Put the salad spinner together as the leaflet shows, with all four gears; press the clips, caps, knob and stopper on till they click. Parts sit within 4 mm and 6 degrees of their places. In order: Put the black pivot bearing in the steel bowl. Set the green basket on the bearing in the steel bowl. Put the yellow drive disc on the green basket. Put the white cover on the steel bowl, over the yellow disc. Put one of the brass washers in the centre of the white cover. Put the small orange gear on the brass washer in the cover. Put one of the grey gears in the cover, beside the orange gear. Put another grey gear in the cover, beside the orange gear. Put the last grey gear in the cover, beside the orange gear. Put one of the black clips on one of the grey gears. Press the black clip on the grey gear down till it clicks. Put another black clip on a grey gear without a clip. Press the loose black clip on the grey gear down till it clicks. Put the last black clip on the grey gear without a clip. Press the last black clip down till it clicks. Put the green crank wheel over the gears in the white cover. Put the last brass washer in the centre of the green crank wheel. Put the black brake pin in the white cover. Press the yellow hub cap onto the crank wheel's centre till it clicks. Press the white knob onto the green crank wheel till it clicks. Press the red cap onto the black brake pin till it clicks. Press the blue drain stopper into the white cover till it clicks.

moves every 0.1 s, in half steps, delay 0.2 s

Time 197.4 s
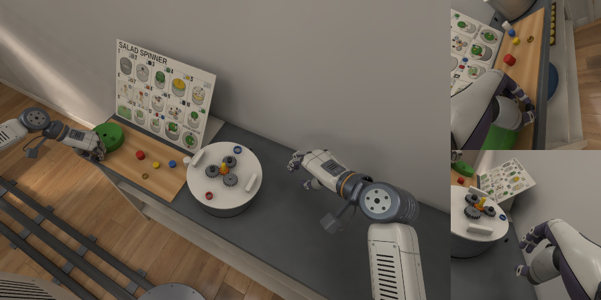C556 R547636320483594530454465582027t515526624i524568626m506568625r491540566l479539560e557617209 L384680365500600500400500500003t515468624i516442626m506456572r490460564l479460558e324611299

L500480500m500500497l500500498
L515464498500498500500m500500497r500500497l500500498
L542452489500494500500
L571448479500490500500m500500497r499499497l500499498
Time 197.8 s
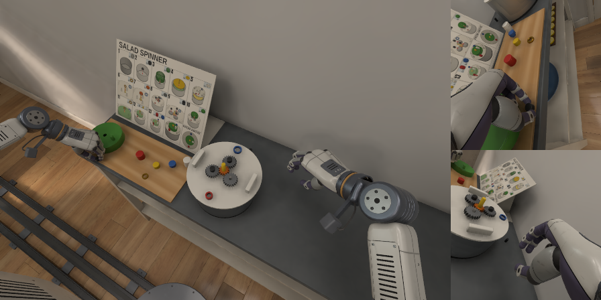C556 R547636321483594530454465582027t515526624i524568626m506568625r491540566l479539560e557617209 L384677365500600500400500500003t515467624i516442625m506456568r491460561l479460555e323609299

L588448472500488500500
L597448472500486500500m500500497l500499498
L599452471500486500500m500499498r500499498l500499498
L603454470499486498500
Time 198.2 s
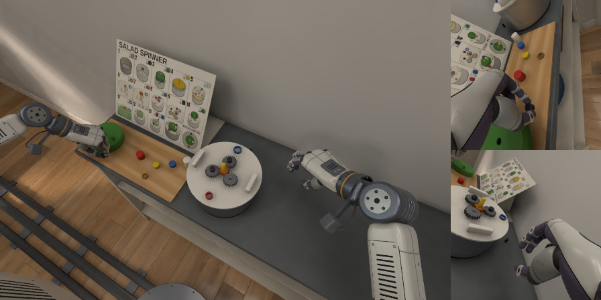C556 R547636320483594530454465582027t515526624i524568626m506568625r491540566l479539560e557617209 L398667361500600500400500493003t515467624i516442625m506456565r490459558l478459553e323607301

L605456469499484498500
L605458469499484498500m500500499r500498500
L604460468500486500500
L605464467500486500500
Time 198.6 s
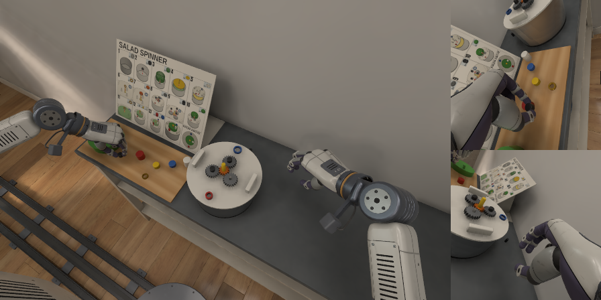C556 R547636320483594530454466582027t515526624i524568626m506568625r491540566l479539560e557617209 L419658355500600500402500483004t515467624i516442625m506455563r490458556l478458551e330612306

L606466468500486500500e583560528
L606470468499486498500e595560528
L606470468499486498500e602554529
L606472468500484500500e608544527
